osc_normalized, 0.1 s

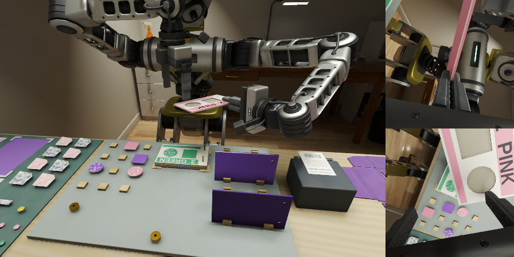R 316 29 235, 0 0 -100, 76 65 0, 110. L 310 176 201, -71 -69 -13, -13 -5 99, 3. Base. Camera 896 184 445, -85 -16 -49, -17 98 -2

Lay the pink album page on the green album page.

[-0.035, 0.072, -0.030, 0.005, -0.005, 0.064, -1.00, -0.025, -0.116, -0.009, -0.026, 0.076, 0.030, 1.00, 0.000, 0.000, 0.000]
